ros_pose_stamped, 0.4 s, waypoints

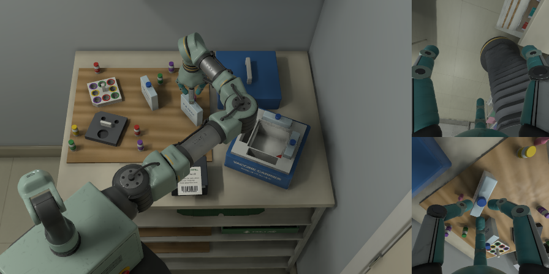R 266 -671 966, 0 -1 -100, 31 95 -1, 31, tips 0 -24 146, 20 11 147, -20 11 146. L 449 56 1085, 0 0 -100, 0 -100 0, 142, tips 0 82 147, 71 -41 147, -71 -41 147. Base. Camera -449 110 2362, 34 -42 -84, -74 -67 4
right_pose: {position: {x: 0.2665, y: -0.6715, z: 0.9663}, orientation: {x: 0.157, y: 0.988, z: -0.003, w: 0.002}}
right_gripper: {position: 0.0308}
right_thumb: {thumb_x: 0.0000, thumb_y: -0.0237, thumb_z: 0.1461}
right_index: {index_x: 0.0204, index_y: 0.0114, index_z: 0.1466}
right_middle: {middle_x: -0.0201, middle_y: 0.0114, middle_z: 0.1461}
left_pose: {position: {x: 0.4490, y: 0.0558, z: 1.0854}, orientation: {x: -1.000, y: 0.000, z: 0.001, w: 0.001}}
left_gripper: {position: 0.1421}
left_thumb: {thumb_x: 0.0000, thumb_y: 0.0820, thumb_z: 0.1466}
left_index: {index_x: 0.0711, index_y: -0.0411, index_z: 0.1465}
left_middle: {middle_x: -0.0711, middle_y: -0.0411, middle_z: 0.1465}
base: {forward: 0.0000, left: 0.0000, turn_left: 0.000}

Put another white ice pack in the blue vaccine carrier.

right_pose: {position: {x: 0.2654, y: -0.6690, z: 0.9406}, orientation: {x: 0.153, y: 0.988, z: 0.001, w: 0.003}}
right_thumb: {thumb_x: 0.0000, thumb_y: -0.0234, thumb_z: 0.1462}
right_index: {index_x: 0.0208, index_y: 0.0115, index_z: 0.1467}
right_middle: {middle_x: -0.0205, middle_y: 0.0115, middle_z: 0.1462}
left_pose: {position: {x: 0.4490, y: 0.0558, z: 1.0854}, orientation: {x: -1.000, y: 0.000, z: 0.000, w: 0.000}}
